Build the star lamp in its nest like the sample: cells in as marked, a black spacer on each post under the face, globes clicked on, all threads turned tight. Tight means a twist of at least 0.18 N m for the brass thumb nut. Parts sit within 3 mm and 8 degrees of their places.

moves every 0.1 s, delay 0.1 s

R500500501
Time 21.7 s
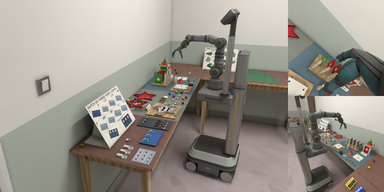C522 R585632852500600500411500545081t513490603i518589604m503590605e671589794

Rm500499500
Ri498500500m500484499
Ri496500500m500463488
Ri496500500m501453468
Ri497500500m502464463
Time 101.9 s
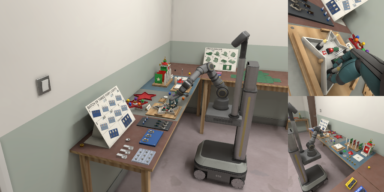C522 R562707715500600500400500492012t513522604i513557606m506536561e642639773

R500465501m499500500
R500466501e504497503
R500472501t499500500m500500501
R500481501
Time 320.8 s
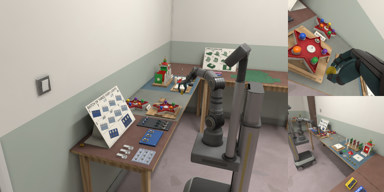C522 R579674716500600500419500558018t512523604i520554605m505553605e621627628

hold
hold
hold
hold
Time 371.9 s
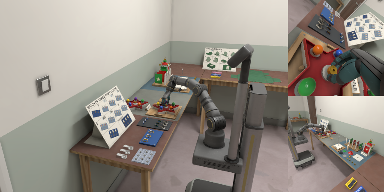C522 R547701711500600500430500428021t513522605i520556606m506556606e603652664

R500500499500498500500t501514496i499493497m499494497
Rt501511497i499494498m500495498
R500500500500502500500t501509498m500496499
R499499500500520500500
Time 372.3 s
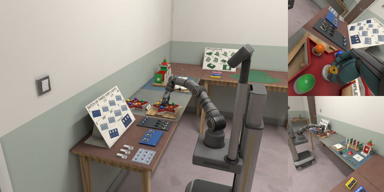C522 R547701711500600500434500425018t513524604i520555605m505555605e602656665

R499499500501542499500
R500499499501558499500
R501499499500562500500
R501499499500563501500t502511497
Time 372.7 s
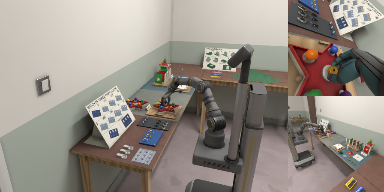C522 R547701711501600500405501470019t512523604i520555605m505555605e607644657

R501500499501562500500t502513497i499494499m500495498
R501500499501560500500t502514496i499493499
R500500500501556500500t502514496i499492498m500494497
R499500500500550500500i499491497m500493497
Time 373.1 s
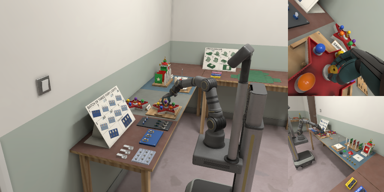C522 R547701710501600500412501548018t512525604i520556606m505555605e611632639

R499500500500545500500t502512496
R499500500501543500500
R499499500501544500500
R499499500501550499500
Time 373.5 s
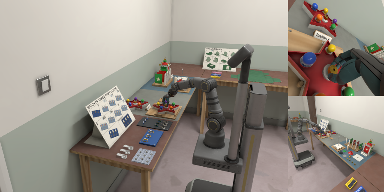C522 R547701710500600499454500589018t511525604i521555605m505555605e609630631

R499500500500556499500t503513496
R499499501501561498500
R499499501501563498500
R499499501501563498500
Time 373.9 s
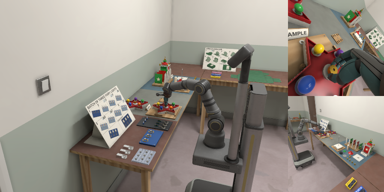C522 R547701710499600499525501597018t512525604i521555605m505555605e598634630

R499499500501563499500
R499499500501562499500
R499499501501559500500t503512497i498493498m500495498
R500500500500541500500t501505499i499497499m500498499
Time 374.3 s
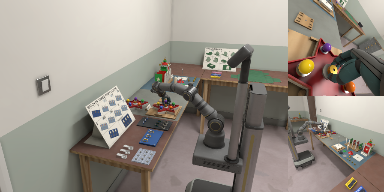C522 R546701710500600500588500547018t512524604i521555605m505555605e581648637

R500500500499517500500t500499500i500501500m500501500
R500499500499487500500t500499500m500501500
R500499500500461500500t500498500i500502500m500502500
R501499499500445500500t500498500i500502500m500502500
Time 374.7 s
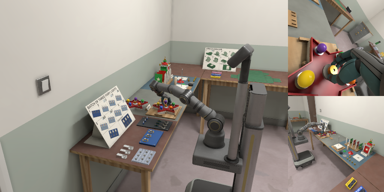C522 R546701711500600500594500535021t512523604i521557605m506557605e576657644

R501500499500439499500t500498500i500503500m500502500
R500500499500437499500t500498500m500502500
R500500500500437500500i500501500m500501500
R500500499500438501500m500501500
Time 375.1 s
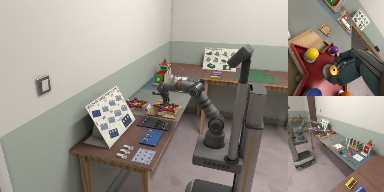C522 R546701710501600500540500592026t512520604i521559605m506559605e589639631

R501500500500439501500t501499500
R501500500500444500500t501499500i499501500
R501499501500450500500
R501500502500455500500
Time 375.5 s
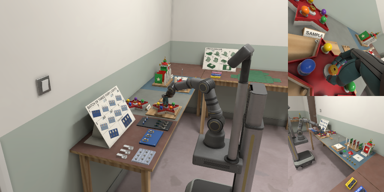C522 R547701710501600500465500594028t512520604i520560605m506560605e605631629

R501500502500458500500t500499500
R500500502500456500500
R500499501499452500500
R499499501499446501500
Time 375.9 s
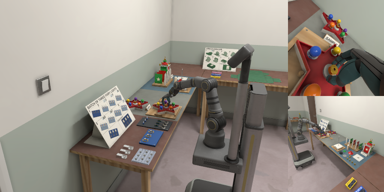C522 R547701710501600500420501560029t512519604i520560605m506560605e610631633

R499499501499441501500
R499500501499437501500
R500501501499436501500i500499500m500499500
R500501501500437500500t500504500i500496500m500495500
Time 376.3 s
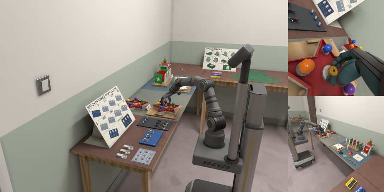C522 R547701710501600500401501488029t512519604i520560605m506560605e609637647

R500501501500438500500
R501501501500454500500i500495500m500496500
R501501500499476500500t500503500
Rt501503499i500499499m500498499
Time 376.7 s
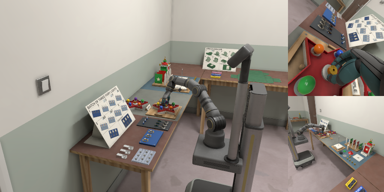C522 R547701711500600500432500427022t512522604i520556605m506556605e602653664

Rt501509498i500496499m500495498
R500500500t502515496i499494498m499493497
Rt501514496
R500499500500515499500t501514496i499494499m500492498
R499499500501536499500t501514496m500492497
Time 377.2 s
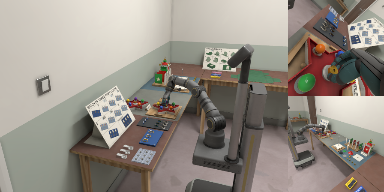C522 R547701711500600500433500426018t513524604i520554605m505555605e601655665

R500499500501554500500
R500499499501561500500i499494498
R500500500500563500500
R501500500500563500500
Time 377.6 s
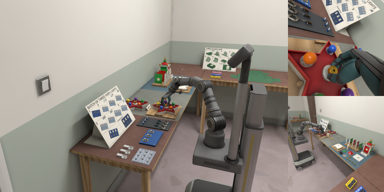C522 R547701710501600500401501484018t513524604i520554605m505555605e608641653

R501500500501561500500
R501500500501557500500
R500500500501552500500
R500500500501546500500
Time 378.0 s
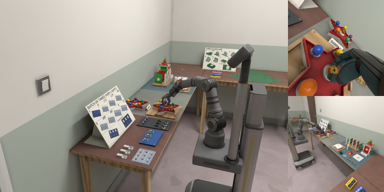C522 R547701710501600500419501558018t513524604i520555605m505555605e611632636

R499500500501543500500
R499500500501543500500
R499500500500548500500
R499500501500555499500
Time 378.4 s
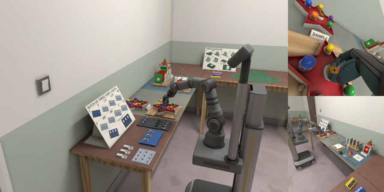C522 R547701710500600499464500593018t513525604i520555605m505556605e608631630

R500499501501560498500
R500499501501562498500
R500499501501563498500
R500499501501563499500
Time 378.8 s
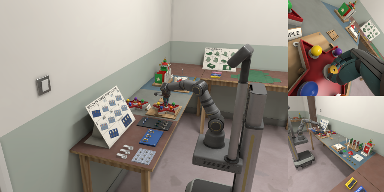C522 R546701710500600499539501592018t513524604i520555605m505555605e594635630

R500499500501562499500
R500499500501561500500
R500500500500547500500t501507498i500497499m500495498
R500500500500525500500t501500500i500501500m500499500
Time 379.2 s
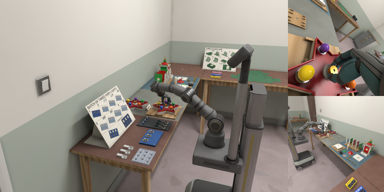C522 R546701711500600501594500535018t512524604i520554605m505555605e578652639

R500499499499497500500t501499500m500501500
R500499499499472500500t501499500i500502500m500501500e513469478
R500499499500454500500t501498500i500502500m500502500
R501499499500446500500t500498500i500503500m500503500
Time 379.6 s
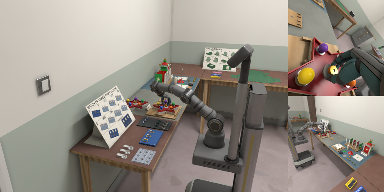C522 R546701711500600500590500544022t513522604i520556605m505557605e577654642

R501500499500444500500t499498500
R501500500500444500500
R500500500500444500500t500498500i500501500
R500499500500444500500i500501500
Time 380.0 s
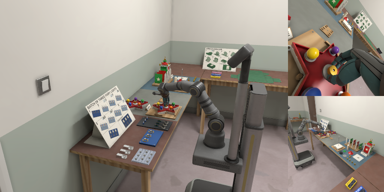C522 R547701710500600500538500593026t512520604i520559605m505560605e590638631

R500499500500445500500t500505500i500496500m500495500
R500499500500448500500t500505500
R500499501500460500500m500495500
R500499501501478501500t500501500i499500500m500499499
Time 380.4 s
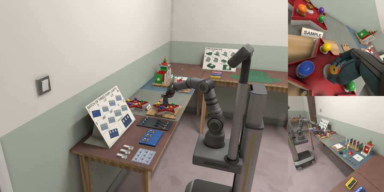C522 R547701710501600500470500595021t513523604i520557605m505557606e605631629

Rt500506498i499498499m500497498
R500500500500499500500t500513496i499495498m500495497
Rt500514496m500494498
Rt500514496i499493499m500493498
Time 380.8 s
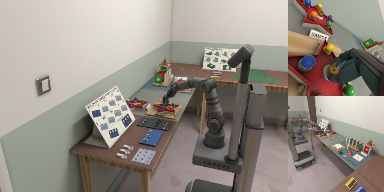C522 R547701710500600501458500591019t514524604i520556604m505556605e607630630

hold
Rm499492498
hold
R501500501
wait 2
R500500501499518500500
R500500501499537500500
